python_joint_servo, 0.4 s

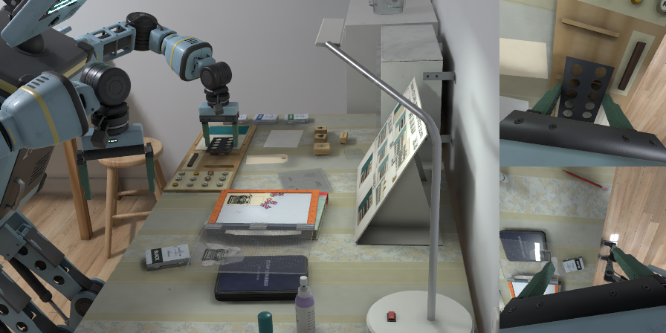R joints 141 66 -94 114 -76 102 -61, 437 -337 253, -2 -2 -100, -94 -35 2, 110. L joints 134 72 -123 106 89 -70 -57, 454 427 44, -1 0 -100, -100 0 1, 75. Torso joints 371. Base. Camera 936 -1486 808, -19 90 -40, 98 17 -7
right.servo_j([2.462, 1.148, -1.647, 1.998, -1.321, 1.775, -1.060])
right.gripper.move(0.110)
left.servo_j([2.335, 1.254, -2.148, 1.854, 1.557, -1.229, -0.987])
left.gripper.move(0.075)
torso.move(0.371)
base.move(0.000, 0.000, 0.000)

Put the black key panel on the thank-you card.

right.servo_j([2.462, 1.148, -1.647, 1.997, -1.321, 1.775, -1.061])
left.servo_j([2.314, 1.388, -2.119, 1.746, 1.556, -1.252, -1.217])
left.gripper.move(0.071)
